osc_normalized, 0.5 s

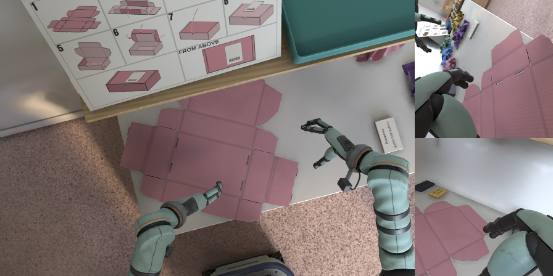R 653 -214 216, 1 50 -87, 100 0 1, 81, tips 12 -10 103, 18 88 105, 3 90 105. L 604 99 156, 26 4 -96, -12 99 0, 81, tips 13 31 89, 18 -110 90, 3 -111 91. Base. Camera 647 51 1184, 9 -2 -100, -25 -97 0

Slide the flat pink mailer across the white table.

[-0.002, 0.001, -0.296, 0.000, 0.000, 0.000, -1.00, 0.000, 0.000, 0.000, 0.000, 0.000, 0.000, 0.000, 0.000, 0.000, 0.000, 0.000, -0.292, 0.000, 0.000, 0.000, -1.00, 0.000, 0.000, 0.000, 0.000, 0.000, 0.000, 0.000, 0.000, 0.000, 0.000, 0.000, 0.000]
